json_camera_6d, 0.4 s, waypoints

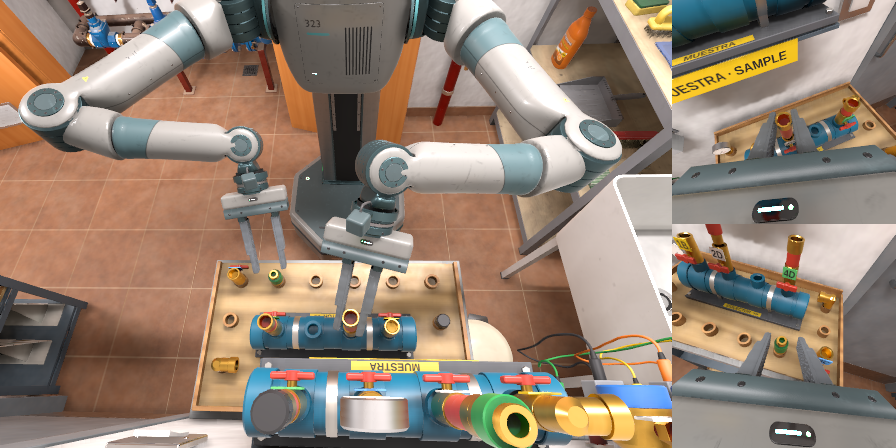R -146 89 741, 15 95 26, -99 16 -3, 49. L 23 163 552, -18 94 30, -96 -23 15, 26. Base. Camera 796, -4 -43 -90
{"right": {"position": [-0.146, 0.089, 0.741], "rotation": [0.069, 0.254, -0.965, -0.987, 0.159, -0.028], "gripper": 0.049}, "left": {"position": [0.023, 0.163, 0.552], "rotation": [-0.213, 0.257, -0.943, -0.961, -0.230, 0.155], "gripper": 0.026}, "base": [0.000, 0.000, 0.000]}

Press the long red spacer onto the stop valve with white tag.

{"right": {"position": [-0.146, 0.088, 0.741], "rotation": [0.069, 0.254, -0.965, -0.987, 0.159, -0.029], "gripper": 0.049}, "left": {"position": [0.024, 0.177, 0.584], "rotation": [-0.219, 0.273, -0.937, -0.960, -0.230, 0.157], "gripper": 0.016}, "base": [0.000, 0.000, 0.000]}
